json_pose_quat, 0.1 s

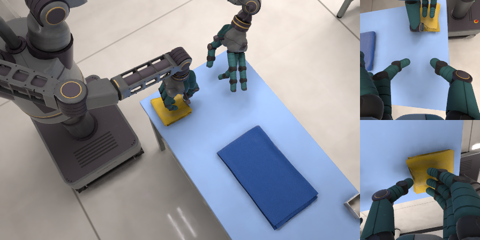R 429 517 844, -1 -6 -100, -23 -97 6, 41, tips 0 -36 232, 37 34 235, 0 33 234, -37 33 235. L 429 736 916, 14 -57 -81, -99 0 -17, 65, tips 0 48 232, 37 -164 206, 0 -45 235, -37 -165 206. Camera 1093 176 2396, -34 17 -93, 54 84 -5
{"right": {"position": [0.429, 0.517, 0.844], "rotation": [0.029, 0.993, -0.115, -0.003], "gripper": 0.041, "thumb": [0.000, -0.036, 0.232], "index": [0.037, 0.034, 0.235], "middle": [0.000, 0.033, 0.234], "ring": [-0.037, 0.033, 0.235]}, "left": {"position": [0.429, 0.736, 0.916], "rotation": [0.155, 0.656, -0.688, 0.268], "gripper": 0.065, "thumb": [0.000, 0.048, 0.232], "index": [0.037, -0.164, 0.206], "middle": [0.000, -0.045, 0.235], "ring": [-0.037, -0.165, 0.206]}}

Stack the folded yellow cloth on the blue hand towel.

{"right": {"position": [0.430, 0.524, 0.848], "rotation": [0.028, 0.993, -0.115, -0.001], "gripper": 0.053, "thumb": [0.000, -0.043, 0.232], "index": [0.037, 0.041, 0.235], "middle": [0.000, 0.040, 0.234], "ring": [-0.037, 0.040, 0.235]}, "left": {"position": [0.429, 0.735, 0.916], "middle": [0.000, -0.044, 0.234], "ring": [-0.037, -0.165, 0.205]}}
